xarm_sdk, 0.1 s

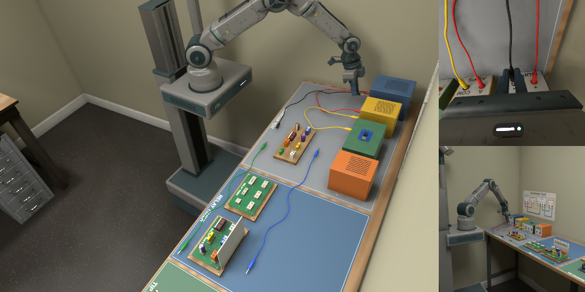R 632 320 77, 25 2 -97, -7 100 1, 10. Camera 977 -909 948, -52 52 -68, 78 61 -13
arm.set_servo_cartesian([632.3, 320.2, 76.7, 179.6, 14.5, -176.2])
arm.set_gripper_position(81)

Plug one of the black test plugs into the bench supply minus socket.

arm.set_servo_cartesian([642.8, 322.1, 55.7, 179.5, 14.7, -176.0])
arm.set_gripper_position(3)
